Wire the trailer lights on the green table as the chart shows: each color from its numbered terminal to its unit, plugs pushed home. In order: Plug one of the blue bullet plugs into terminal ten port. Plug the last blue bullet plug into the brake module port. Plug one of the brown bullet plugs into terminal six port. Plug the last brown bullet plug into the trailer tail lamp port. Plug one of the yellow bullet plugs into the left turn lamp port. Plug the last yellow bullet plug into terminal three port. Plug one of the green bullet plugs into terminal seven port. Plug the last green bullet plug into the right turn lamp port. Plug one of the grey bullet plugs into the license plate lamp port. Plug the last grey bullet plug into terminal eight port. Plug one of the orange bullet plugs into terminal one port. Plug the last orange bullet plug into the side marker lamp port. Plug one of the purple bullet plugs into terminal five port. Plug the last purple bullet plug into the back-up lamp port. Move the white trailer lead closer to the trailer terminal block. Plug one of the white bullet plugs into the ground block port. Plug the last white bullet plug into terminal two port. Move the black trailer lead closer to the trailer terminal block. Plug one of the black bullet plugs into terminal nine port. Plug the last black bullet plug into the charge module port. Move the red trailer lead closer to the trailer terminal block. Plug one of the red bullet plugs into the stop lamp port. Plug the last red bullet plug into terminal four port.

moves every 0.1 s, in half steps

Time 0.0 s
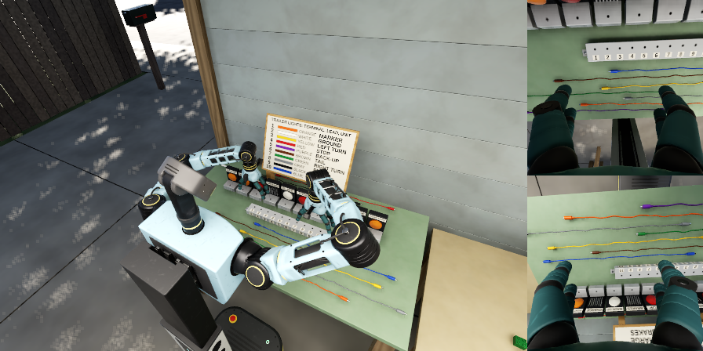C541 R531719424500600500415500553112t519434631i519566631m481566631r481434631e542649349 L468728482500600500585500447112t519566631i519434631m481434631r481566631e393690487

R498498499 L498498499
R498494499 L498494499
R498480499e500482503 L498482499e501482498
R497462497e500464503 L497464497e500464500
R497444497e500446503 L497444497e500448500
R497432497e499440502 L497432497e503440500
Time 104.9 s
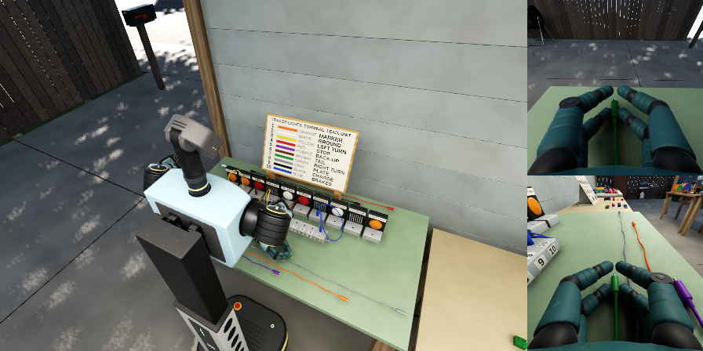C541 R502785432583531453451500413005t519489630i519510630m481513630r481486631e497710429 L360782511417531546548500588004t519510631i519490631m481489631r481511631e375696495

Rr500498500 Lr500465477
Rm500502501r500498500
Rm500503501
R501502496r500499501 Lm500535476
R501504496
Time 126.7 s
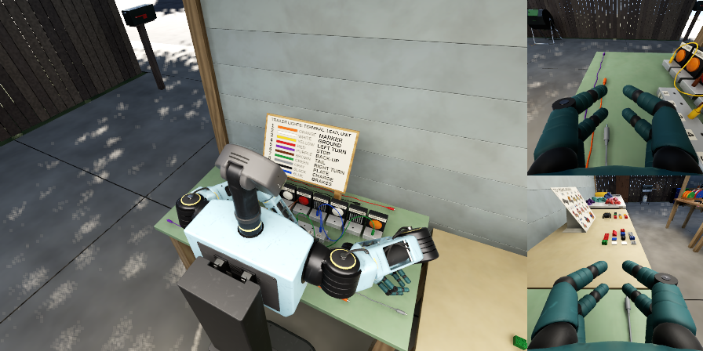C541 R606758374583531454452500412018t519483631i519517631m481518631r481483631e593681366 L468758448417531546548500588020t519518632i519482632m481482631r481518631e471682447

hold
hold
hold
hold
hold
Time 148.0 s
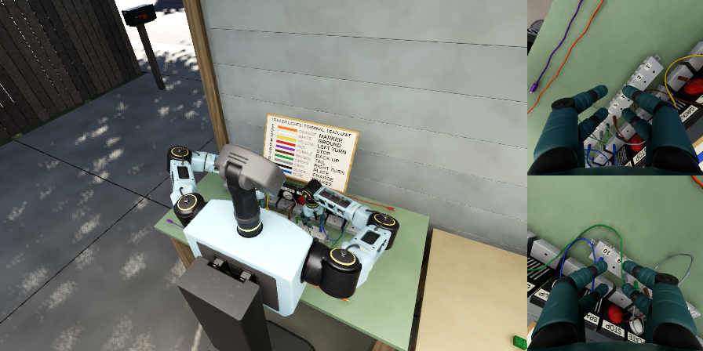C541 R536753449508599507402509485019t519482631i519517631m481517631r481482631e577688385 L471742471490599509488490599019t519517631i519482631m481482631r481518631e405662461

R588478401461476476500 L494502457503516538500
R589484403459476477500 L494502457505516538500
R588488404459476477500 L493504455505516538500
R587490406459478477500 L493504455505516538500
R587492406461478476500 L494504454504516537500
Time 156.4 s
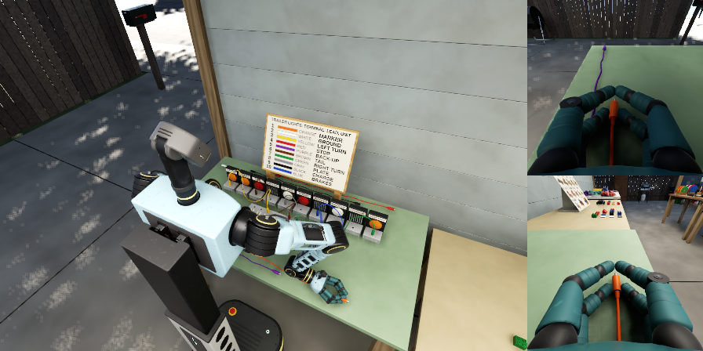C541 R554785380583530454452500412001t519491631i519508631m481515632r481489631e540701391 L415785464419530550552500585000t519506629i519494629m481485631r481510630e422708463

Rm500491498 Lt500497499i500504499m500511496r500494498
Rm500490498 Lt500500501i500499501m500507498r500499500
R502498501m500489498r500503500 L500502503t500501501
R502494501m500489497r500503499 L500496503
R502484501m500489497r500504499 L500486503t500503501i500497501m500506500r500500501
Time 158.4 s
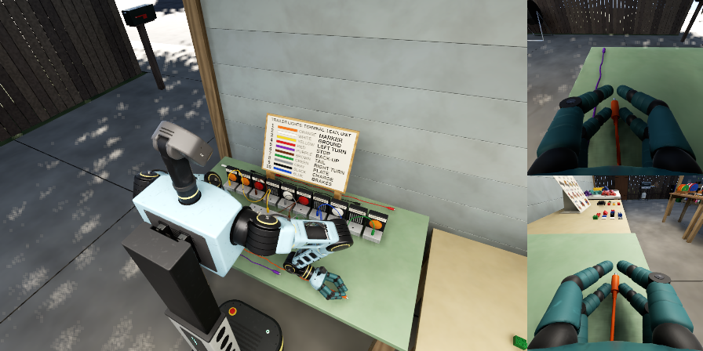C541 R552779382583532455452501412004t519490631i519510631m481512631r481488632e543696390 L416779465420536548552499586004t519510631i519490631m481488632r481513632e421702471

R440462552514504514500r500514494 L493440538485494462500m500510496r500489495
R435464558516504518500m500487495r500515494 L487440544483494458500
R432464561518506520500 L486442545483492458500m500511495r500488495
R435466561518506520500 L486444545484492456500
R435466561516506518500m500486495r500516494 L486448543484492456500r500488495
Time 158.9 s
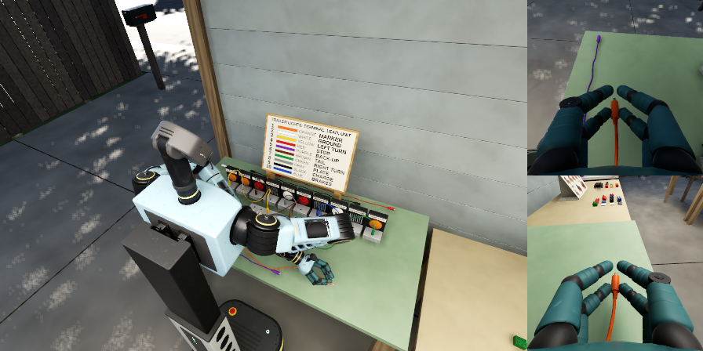C541 R540772394577547457449504414004t519490631i519510631m481512632r481488632e544691393 L415767474433563540547495588004t519510631i519490631m481488632r481512632e407683489

R435468561516506518500m500486494r500516493 L487452541483492455500m500512495r500487495
R434468559518504520500m500485494 L487458538481494456500
R434470559519504518500 L487464536481494456500r500487494e371446522
R434470559519504518500 L488472531481494456500m500513495r500486494e362466509
R435470561518506520500m500484493r500517492 L487476528484492456500e357482495
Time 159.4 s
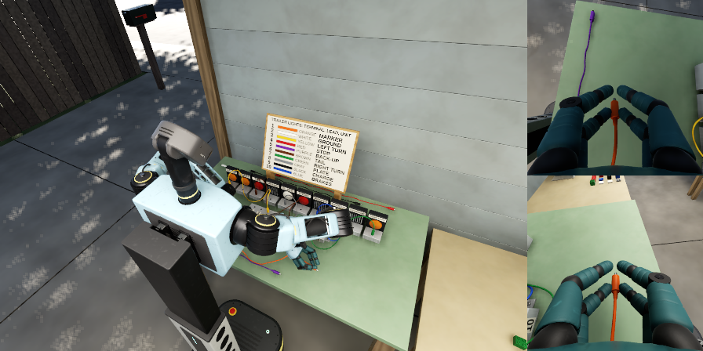C541 R526766406568562461445508417004t519490631i519510631m481512632r481489632e544689397 L413759481455585527541493591004t519510631i519490631m481488632r481512632e382669496

R435470561519506521500m500483493e491480534 L487482528484494456500m500514494r500486494e358488485
R434472559519506521500e490472541 L489486527484494456500e360498469
R434474559521506522500e488474540 L490488525483494455500r500485494e366502458
R434474559519506524500m500482493e489474535 L490492522483494455500m500515494
R435476558521506525500m500482492e488472534 L491492521483494455500
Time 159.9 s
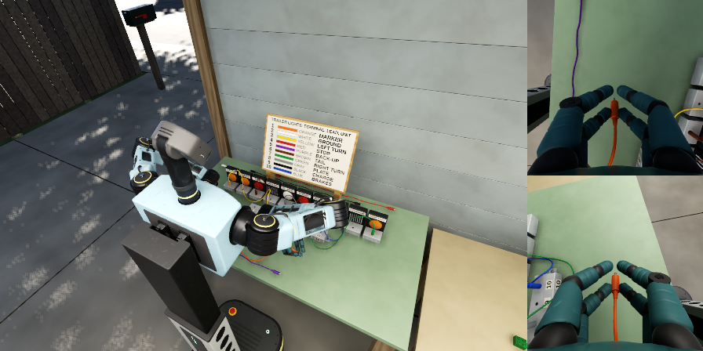C541 R513761419556576468440511421004t519490631i519510631m481512632r481489632e541685404 L412757487483598514534493594004t519510631i519490631m481488632r481512632e354668491

R436478556521506525500r500518491e490470531 L492494522483492455500m500516493r500484493
R439482553522506523500m500481491 L497494526485490455500
R440484552524506525500 L500494531487486456500
R442486549524506525500 L507494539488482457500m500517493
R445488545523508526500r500519491 L515492548490474461500r500483493
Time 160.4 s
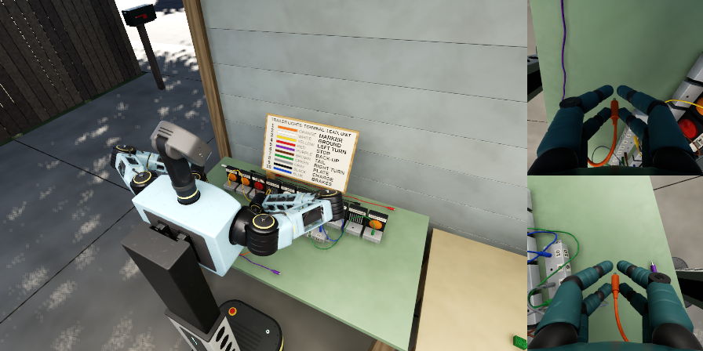C541 R499757431541589479435512425004t519490631i519510631m481512632r481489632e540681409 L412756492514599502525494597004t519510631i519490631m481488632r481512632e336668479

R448490545521508525500m500480491 L523492560491468467500m500517492
R449492544521506525500m500480490 L533490568493462474500m500518492r500483492
R450494542524506525500m500479490r500519490 L539492573497456482500
R452496541524506525500m500479489 L546492573499454489500r500482492
R453496539524506525500r500520490 L548492575501452493500m500519491
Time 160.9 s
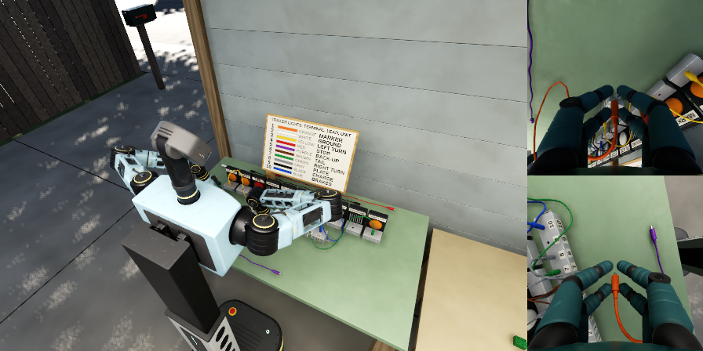C541 R488756441524597492429512430004t519490631i519510631m481512632r481489631e539682409 L419755506531595504497497600004t519510631i519490631m481488632r481511632e337668480

R451496538524506525500 L550490574501452496500e556494543
R451496538524506525500m500479489 L552490576501450498500r500482491
R450496539524506525500m500478489 L553490577500450500500m500520491
R450498539521506525500 L555494575502450501500m500520490
R450498539521506525500r500521490 L555500578502450501500r500481491
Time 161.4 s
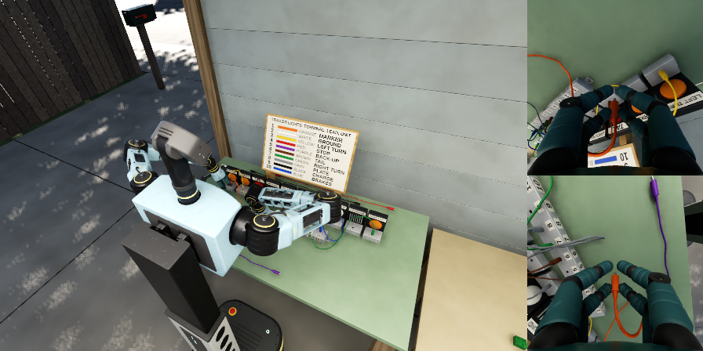C541 R477755450508599507424510435004t519490631i519510631m481511632r481488631e538684409 L429753523529595514463497593004t519510631i519490631m481488632r481511631e350668489

R451498538523506526500m500478488r500521489 L555518575503454500500m500521490
R450496539524506525500r500522489e496512499 L552544573503460500500
R451498538522506523500m500477488 L541570557503472500500
R455498536521506522500 L528590538m500522489
R462500531518504520500 L515592520r500480490
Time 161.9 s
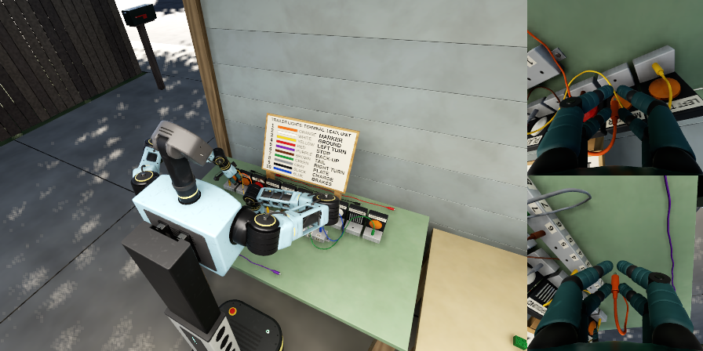C541 R467755459492597521420507440004t519490631i519510631m481511631r481488631e536687410 L439763537524595521441497581004t519510631i519490631m481488632r481511632e366673494

R470498522516504515500 L505580507
R479498514m500476487r500523488 L500558500
R489498504506502505500 L498536496m500523489
L500518497m500523488
Rr500524488 L501508496500498500500r500479490
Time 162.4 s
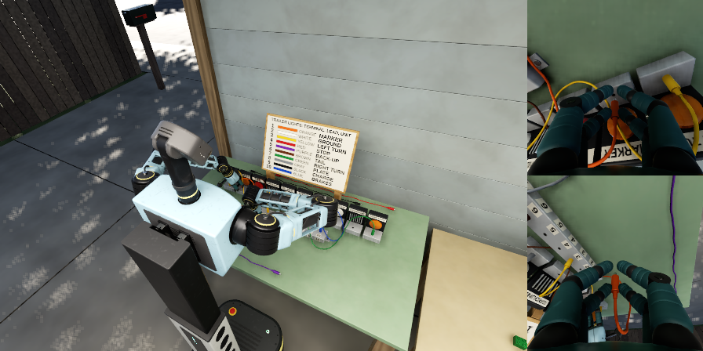C541 R463755463486595528419505442004t519490631i519510631m481511631r481489631e536689410 L439775538524595522441497580004t519510631i519490631m481488632r481511631e371680494

hold
Lm500524488r500479489
Rm500475486r500524487
Lm500524487
Rr500525487 Lr500478489
Lm500525487
R503500497m500474486
L503496497r500478488
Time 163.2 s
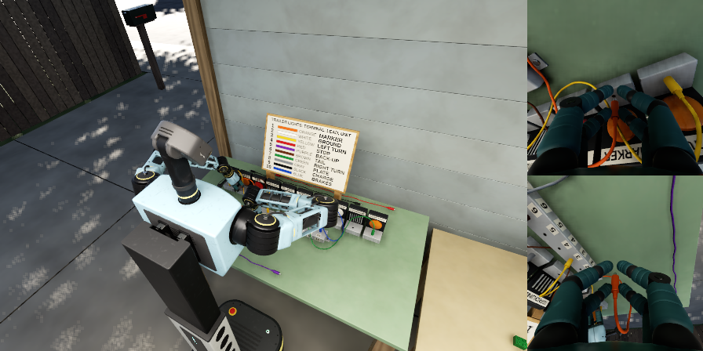C541 R463755463486595528419505442004t519490631i519510631m481511631r481489631e536690409 L440775538524595522440497580004t519510631i519490631m481489632r481511632e372680494

Rr500526486 Lr500477488
Rm500474485 Lm500526486
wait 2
Rm500473485 L500502497
Rr500527486 L501504496r500476487
Rr500527485 L501506496m500527485
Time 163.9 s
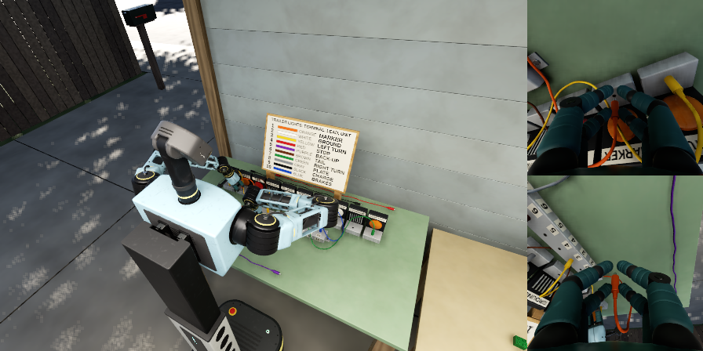C541 R463755463486595528419505442004t519490631i519510631m481511631r481489631e536690409 L440776538524595522440497580004t519510631i519490631m481489632r481511632e372680494

Rm500473484 L501506496
L500508497
Rm500472484r500528485 L500510497
L500512497r500475487
L500512497r500475486
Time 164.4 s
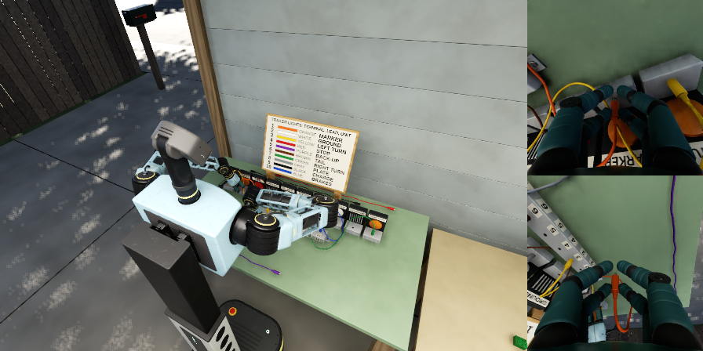C541 R463755463486595528419505442004t519490631i519510631m481511631r481489631e536690409 L440777538524595522440497580004t519510631i519490631m481489631r481511632e373681494

Rr500528484 Lm500528484
hold
Rr500529484
Lm500528484r500474486
Rm500471484 L500504497
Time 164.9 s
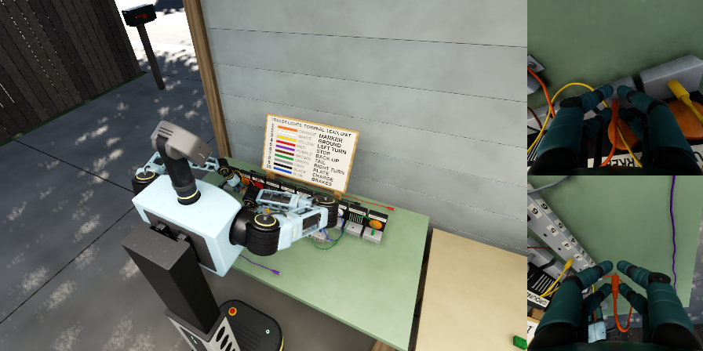C541 R463755463486595528419505442004t519490631i519510631m481511631r481489631e536690409 L440778538524594522440497580004t519510631i519490631m481489631r481511631e373682494

Rm500471483r500529483
L500506497m500529484
Rr500530483 L500508497e512500502
Rm500470483 L500510497r500473485
R501500498 L498512499m500529483
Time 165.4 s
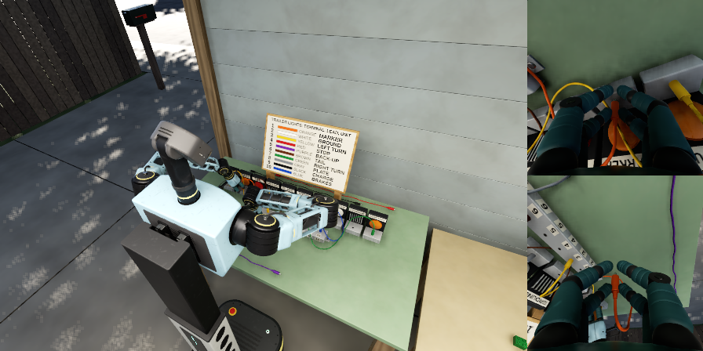C541 R463755463486595528419505442004t519490631i519510631m481511631r481489631e536690409 L440778538524594522440497580004t519510631i519490631m481489631r481511631e374681494

L497514497
Rm500470482r500530482 L497516497
L497516497r500472485
Rr500531482 L497516497m500529483
Rm500469482 Lm500530483
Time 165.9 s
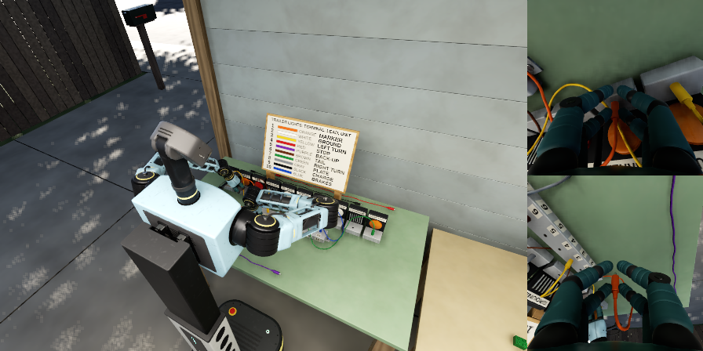C541 R463755462486595528419505442004t519490631i519510631m481511631r481489631e536690409 L440780538524594522440497580004t519510631i519490631m481489631r481511631e374682494

Lr500472484
L500508497
Rm500469481r500531481 Lr500471484
hold
Rm500468481r500532481
Lt500495500i500505500m500517493r500484493
L500502497m500505498r500495498
Rm500468481 L500496497t500495500i500505500m500502499r500498499
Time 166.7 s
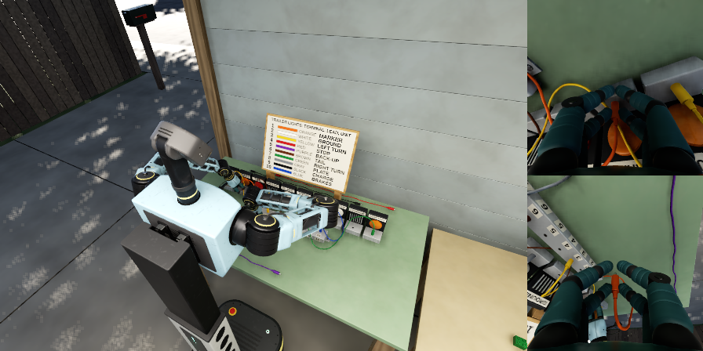C541 R463755462486595528419505442004t519490631i519510631m481511631r481489631e536690409 L440780538524594522440497580000t519507631i519492631m481489631r481512631e374682494

Rm500468480r500532480 Lt500494500i500506500m500501500r500498500
L498496499t500504500i500494500m500498500r500500499
Rm500467480 Lt500512499i500490499m500494499r500505499
Rr500533480 Lm500493499r500505499
Li500493499m500494499
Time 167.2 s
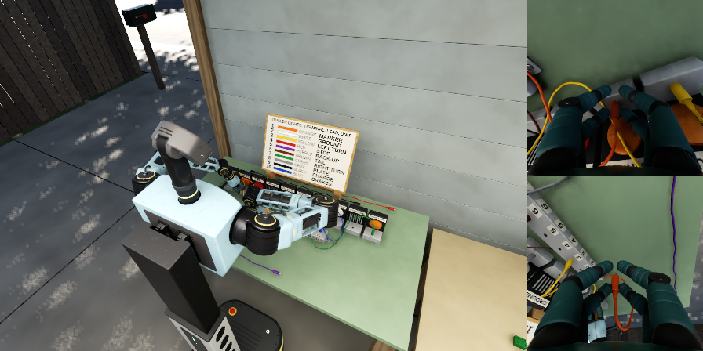C541 R463755463486595528419505442004t519490631i519510631m481511631r481489631e536690409 L440780538524595522440497580013t519515631i519486632m481484631r481516631e374682494

Rm500467479 Lm500498500r500502500
hold
R498496499r500533479 L500494497
R499482507502504501500m500466479 L495474493
R498468522502512501500 L490450490m500501500
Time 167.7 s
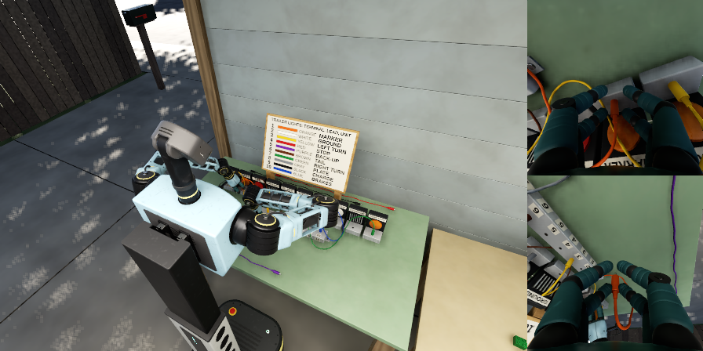C541 R463754463486595529418505443004t519490631i519510631m481511631r481489631e536689409 L440778538524595522440497580019t519518631i519482631m481482631r481518631e373681494

R497468549502524501500r500534479 L486420486
R493478575500536503500m500466478 L481398482500502500500
R491492593500544503500e450502552 L475388480500504500500
R491498603500548503500 L467388474499506502500
R491504606500550503500r500534478 L451400462496514505500
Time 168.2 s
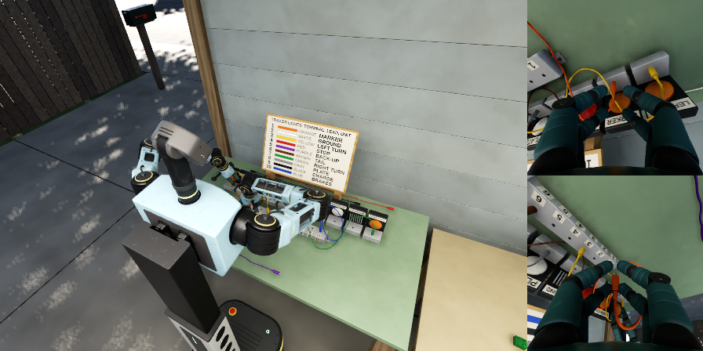C541 R462751480493595531406504466004t519490631i519510631m481511631r481489631e529689417 L435757535524595522441496581019t519518631i519482631m481483631r481518631e361671493

R494512606500550503500 L435416450494524508500e419458470
R497538598502544501500m500465478 L420434440491532508500e416468460
R502564587502536501500m500465477 L414448435490538510500
R506588562503524500500r500535478 L414458435490538510500
R510598539 L420464440490536510500
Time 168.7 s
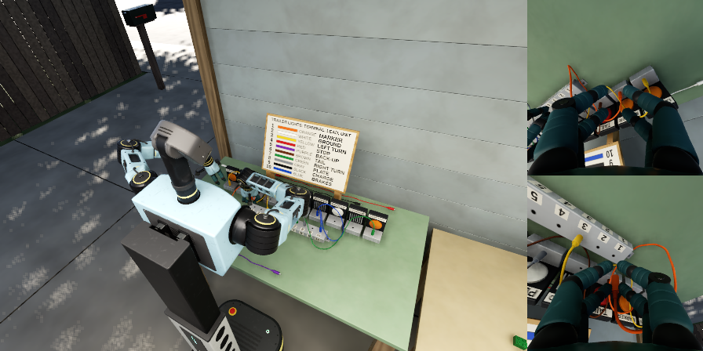C541 R462761499500595531400502492004t519490631i519510631m481511631r481489631e514693426 L418745523523597512461498592019t519518631i519482631m481483631r481518631e343665485

R509592518r500535477 L435472450491530508500
R506574505 L452478461495522506500
R504550498 L472486474496514505500
R503530497
Rm500464476
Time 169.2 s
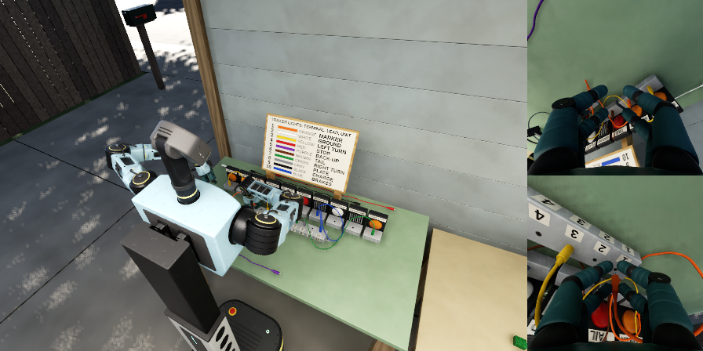C541 R463774501501595532400503493004t519490631i519510631m481511631r481489631e508699425 L410741517520598506473499596019t519518631i519482631m481483631r481518631e335665478

hold
hold
hold
R500502497
R500504497
R500506497
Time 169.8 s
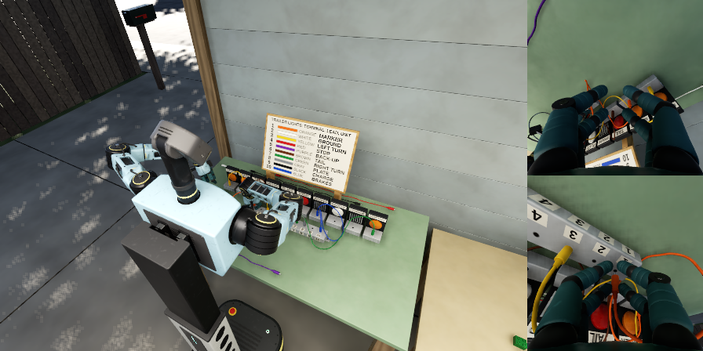C541 R463775501501595532400503493004t519490631i519510631m481511631r481489631e507699425 L410741517520598506473500596019t519518631i519482631m481483631r481518631e335665478

R500506497r500535476
R500508497
R501510496
R501512496
R503512497
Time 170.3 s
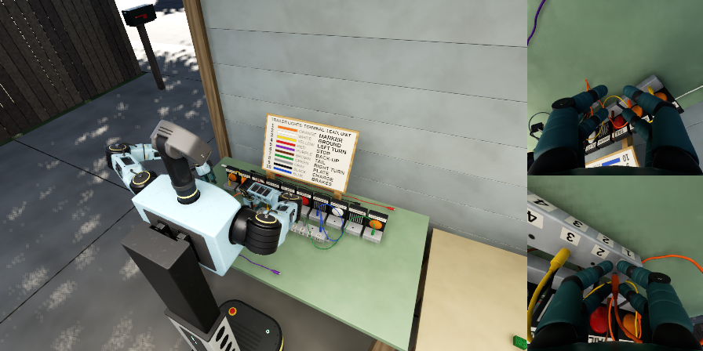C541 R462777501500595532400503493004t519490631i519510631m481511631r481489631e507700425 L410741517520598506473500596019t519518631i519482631m481483631r481518631e335665478

hold
hold
hold
R501506498494500501500
R503508497490500500500
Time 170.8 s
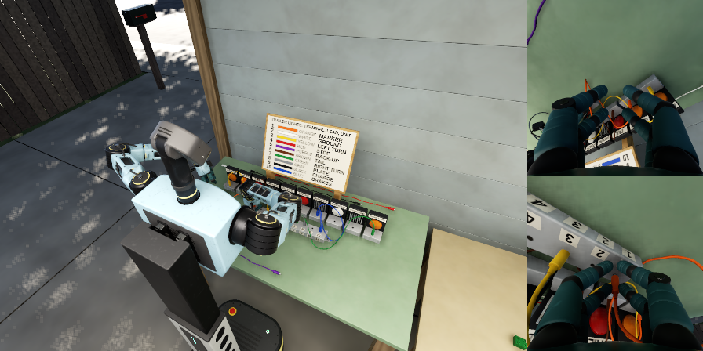C541 R462777501500595532400503493004t519490631i519510631m481511631r481489631e506700425 L410741517520598506473500596019t519518631i519482631m481483631r481518631e335665478

R501508496487500500500
R501510496487500500500
R501512496
R503516497
Rr500535477
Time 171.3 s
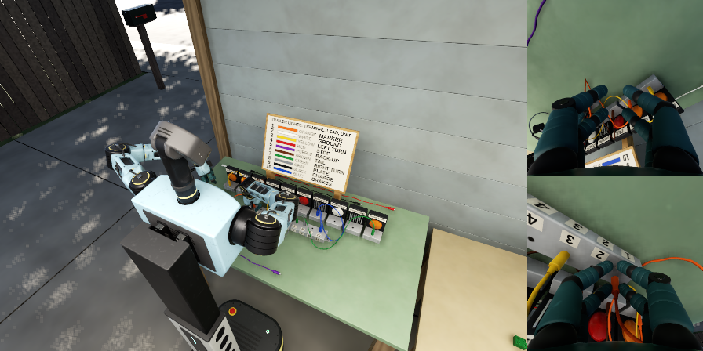C541 R462778501500596527400502493004t519490631i519510631m481511631r481489631e504700426 L410741517520598506473500596019t519518631i519482631m481483631r481518631e335665478

R503516497
hold
R501510496
hold
Rr500535478
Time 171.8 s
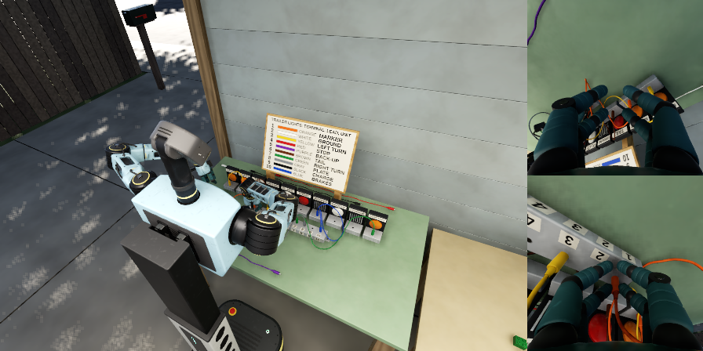C541 R463779501500596527400502493004t519490631i519510631m481511631r481489631e503700426 L410741517520598506473500596019t519518631i519482631m481483631r481518631e335665478

R501510496496500499500
hold
hold
Rr500535478
R502504494t500506500i500495500m500488495r500511496
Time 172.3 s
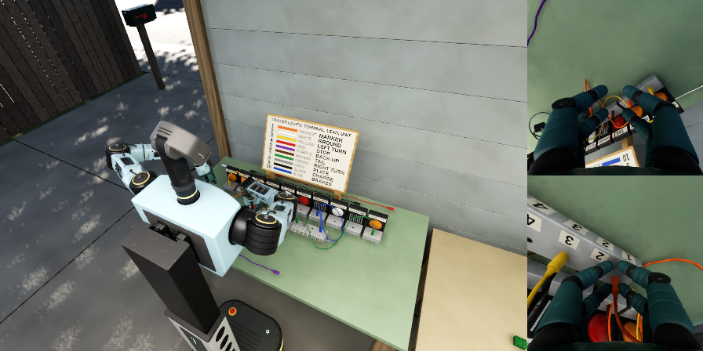C541 R462779501501597526400503493004t519490631i519510631m481511631r481489631e503700426 L410741517520598506473500596019t519518631i519482631m481483631r481518631e335665478

R502496494m500496499r500503499
R502492494i500495500m500498500r500501500
Rt500502498i500497498m500494498r500506498
R501494496t500500498i500498498m500494498r500506498
Rt500495499i500503498m500498498r500502498
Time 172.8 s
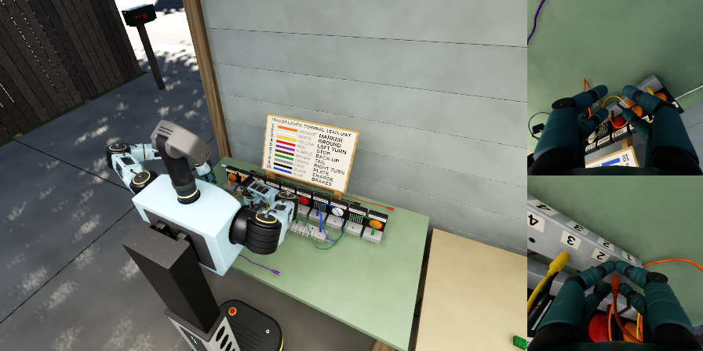C541 R463778500501597525400502493000t519493631i519507631m481513632r481487632e503700426 L410742517520598506473500596019t519518631i519482631m481483631r481518631e335665478

Rt500491500i500508500m500503499r500497499
Rt500490500i500510500m500505499r500495499
Ri500508501
Rt500496500
hold
hold
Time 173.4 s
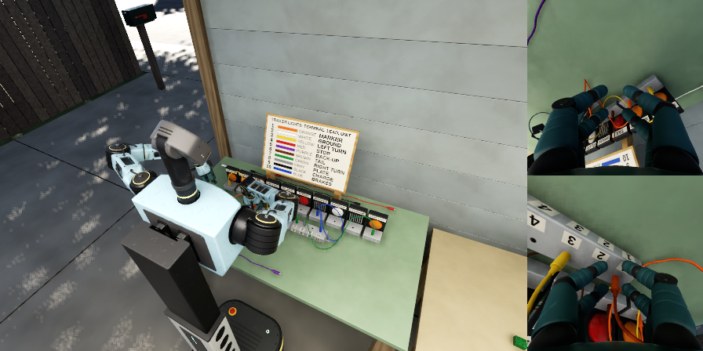C541 R463778500501597525400502493018t519483631i519517631m481517631r481482631e503699427 L410741517520598506473500596019t519518631i519482631m481483631r481518631e335665478

R501484496 L495498496500502503500
R502458488 L488500496501504511500
R502424481 L477500494502508520500
R504396473 L467500493504512529500
R507384459495498496500 L462500493505516535500
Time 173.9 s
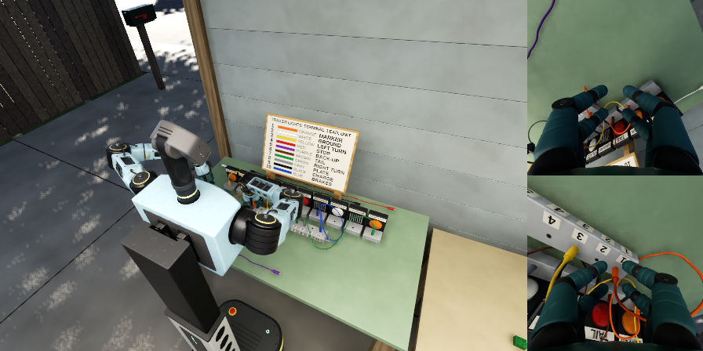C541 R463768498501597525400502493018t519482631i519517631m481518631r481482631e509696426 L406742517512599506477497597019t519518631i519482631m481483631r481518631e335665478

R514392445486492491500e549450503 L458500492505516538500
R521414430476486485500 L456502490504516539500
R527440419468482482500 L456502490504516539500
R528462415464480478500e513476503 L458502492504516539500e522490518
R531476414461480476500e506478505 L458502492506516541500
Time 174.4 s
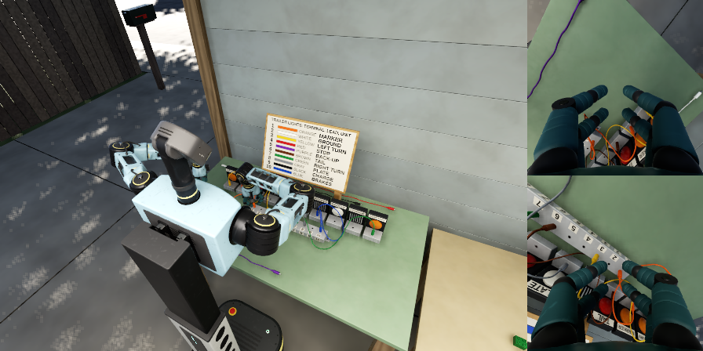C541 R467751485508599512402510484018t519482631i519517631m481518631r481482631e518688426 L397742516486599509491489599019t519518631i519482631m481483631r481518631e338664481

R531484414459478474500 L458502492506516541500
R531486414458478476500 L459504490506516541500
R530488416459478477500 L459504490504516539500
R528490417459478477500e495480509 L459504490504516539500
R528494417461478476500e493464515 L459502490504516539500
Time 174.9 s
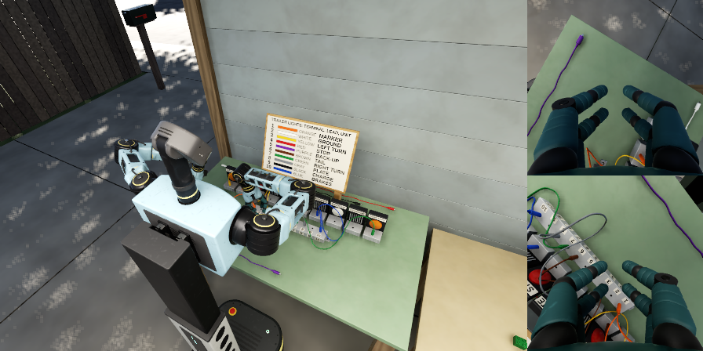C541 R473749467524596487408518465018t519482631i519517631m481518631r481482631e519685427 L388743514461591516506485599019t519518631i519482631m481483631r481518631e342664484

R528494417461478476500e488450521 L459504490504518539500
R528496417461478476500e484446523 L459504487504516539500
R527496419461480476500e478446524 L459506487504516539500
R527496419461480476500e474450523 L460506488505516538500
R527496419461478476500e464450525 L460506488505516538500
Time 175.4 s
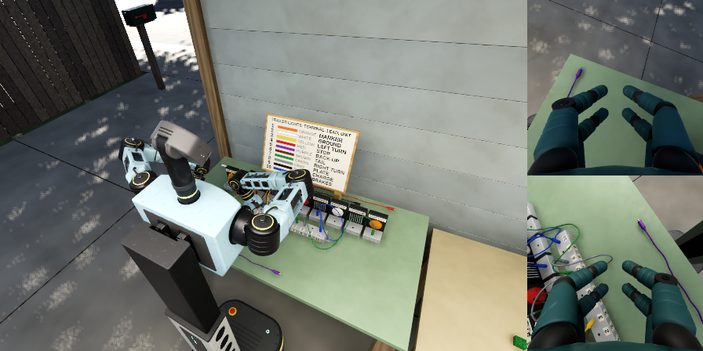C541 R479748451543585469419521446018t519482631i519517631m481518631r481482631e516674431 L379744513440577524521486597019t519518631i519482631m481483631r481518631e346664486

R527498419461478476500e461460523 L459508487505516538500
R527498419461478476500e461476520 L460508486504516539500
R527500419461480476500e465490515 L459510484504516539500
R527502419461480476500e462494515 L459510484504518539500
R527502419461480476500e460504514 L455512482504518539500
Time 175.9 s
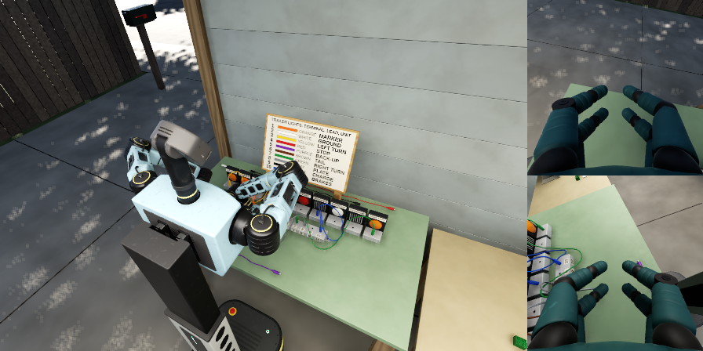C541 R484747434562565456432516429018t519482631i519517631m481518631r481482631e509669434 L369746511426557534536491593019t519518631i519482631m481483631r481518631e351667489

R526504418461478476500 L455514479505516538500
R523506418461478476500 L452520474505516538500
R523512418462478477500 L449530464505516538500
R523520424465480477500 L450538454505514532500
R520534434470484480500 L454546442
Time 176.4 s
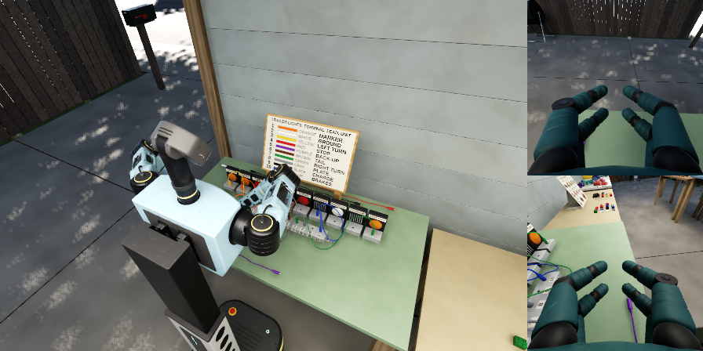C541 R490749418578541453446506416018t519482631i519517631m481518631r481482631e503675436 L359750506418534545548499588019t519518631i519482631m481483631r481518631e356673491

R513548452477488487500e476568491 L461548440
R508554471e483562489 L469542446
R504548485 L479530462
hold
L498504490
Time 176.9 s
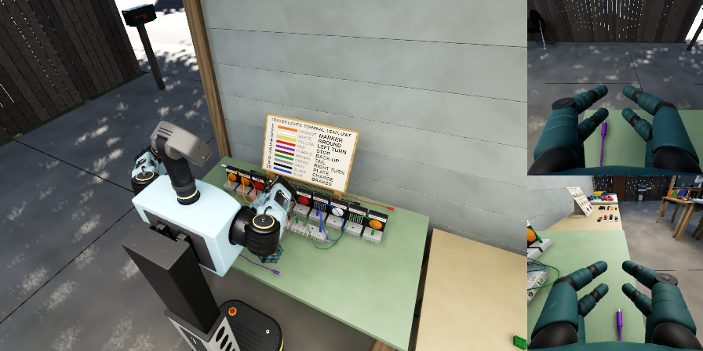C541 R491758412583531453451500413018t519482631i519517631m481518631r481482631e499686434 L353758497418531547550500587019t519518631i519482631m481483631r481518631e357680490

hold
hold
hold
B499503500
B497509499
B496514499
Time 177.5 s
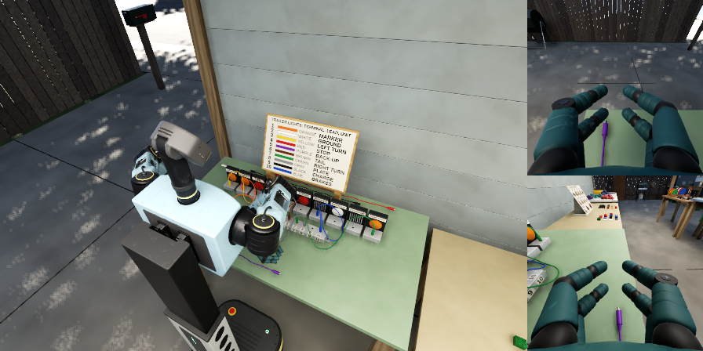C541 R491758412582532453451500413018t519482631i519517631m481518631r481482631e498686435 L352758497417531547549500587019t519518631i519482631m481483631r481518631e356680491

B497512499
hold
hold
R511502496500500500500
R507502495 L507496495
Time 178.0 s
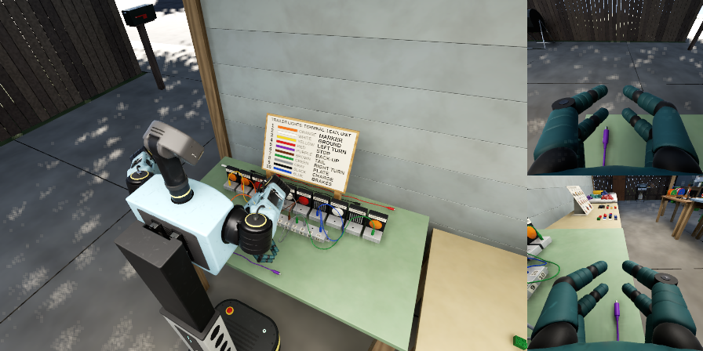C541 R487758413582532453450500413018t519482631i519517631m481518631r481482631e495685435 L349758498417531547550500587019t519518631i519482631m481483631r481518631e353680492

hold
hold
hold
hold
hold
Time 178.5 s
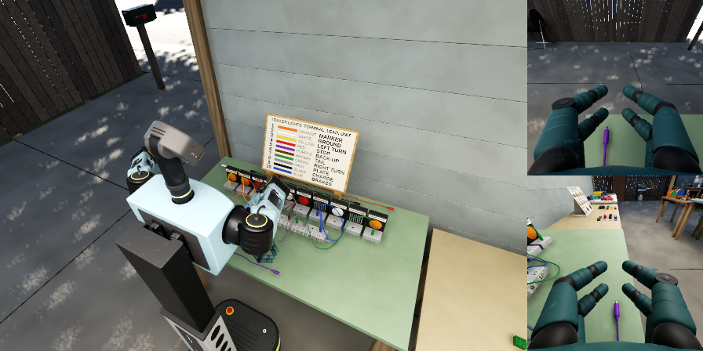C541 R487758413583531453450500413018t519482631i519517631m481518631r481482631e494686435 L348758498418531547550500587019t519518631i519482631m481483631r481518631e353680491

R503522497 L499520492
R501546496 L496544486
R499576494e481562479 L491574480500498500500
R499594494e484580466 L490592477
R501600493e485592455 L493598477
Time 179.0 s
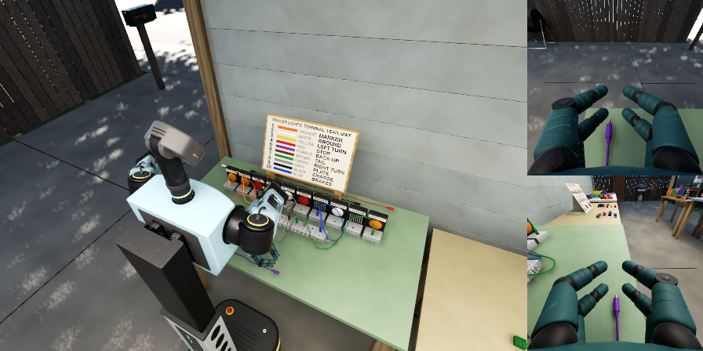C541 R487768413583531452450500413018t519482631i519517631m481518631r481482631e492694432 L347768496417531546549500587019t519518631i519482631m481483631r481518631e357687491

R502596491502498501500e488588449 L495594478
R502580491e488574451 L498578483
R502562494e486554463 L499560489
R501542496e487534474 L499540494
R501528498e491522482 L501526498
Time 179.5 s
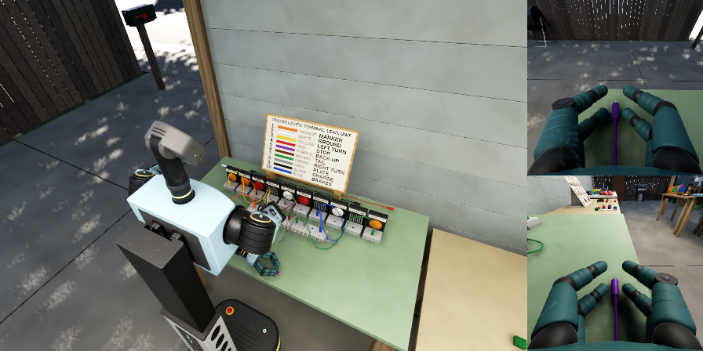C541 R487784412583530453450500413018t519482631i519517631m481518631r481482631e488709424 L346784493417530546549500587019t519518631i519482631m481483631r481518631e364699487

Re496514489 L501514498
R500508497 L501506498
Rt500504500i500495500m500495500r500504500 Lt500495500i500505500m500504500r500496500
hold
Rt500504500i500495500 Lt500495500i500505500
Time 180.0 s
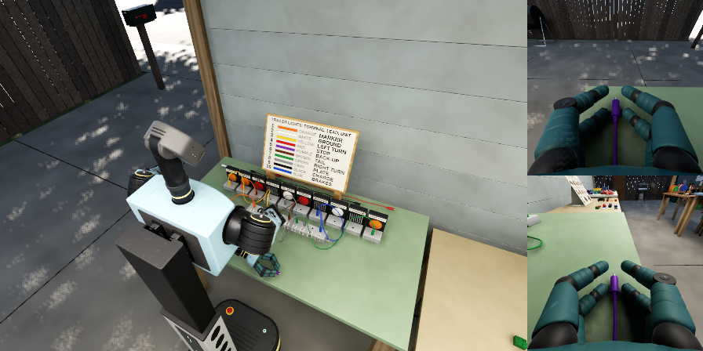C541 R487785412583531453451500413013t519485631i519514631m481517631r481482631e488710422 L346785493417531546549500587013t519514631i519485631m481483631r481518631e365700487

Rt500504501i500496500m500494500r500506500 Lt500496500i500505500m500505500r500494500
Rt500504501i500497500 Lt500497500
Rt500503500m500494499r500507499 Lm500506500r500493499
Rm500496499r500506499 Lm500503499r500496499
R504506498t500504498i500494498m500491497r500510497 Lt500496499i500506498m500509497r500490497
